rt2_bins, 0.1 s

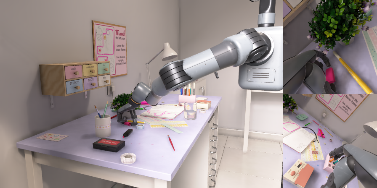R 408 -446 210, 0 0 -100, 100 0 0, 96, tips 17 -13 122, 29 106 124, 6 107 125, -18 107 121. L 658 176 0, 0 0 -100, -100 -3 0, 29, tips 17 -15 108, 27 -78 109, 6 -44 75, -13 -40 67. Base. Camera -32 1160 376, 51 -84 -17, -86 -52 -2

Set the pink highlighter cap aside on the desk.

0 128 128 128 128 128 128 0 128 128 128 128 128 128 128 128 128 128 128 128 128 128 127 128 128 128 177 128 128 128 128 128 128 128 128 128 128 128 128 128 128 128
